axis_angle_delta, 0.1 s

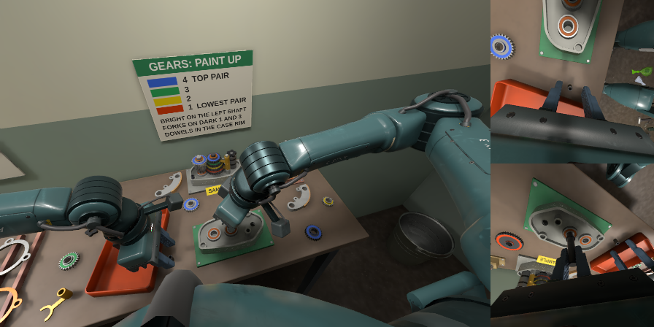R 362 -57 92, 26 24 -93, -67 74 0, 14. L 337 88 46, -2 -24 -97, -100 5 0, 38. Base. Camera 108 -23 497, 70 -20 -69, -27 -96 0

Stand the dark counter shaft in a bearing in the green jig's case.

right position: 0.1 0.0 -0.6; rotation: 0.28 -0.90 -0.33 0.2; gripper: 0.0
left position: 0.0 0.0 0.0
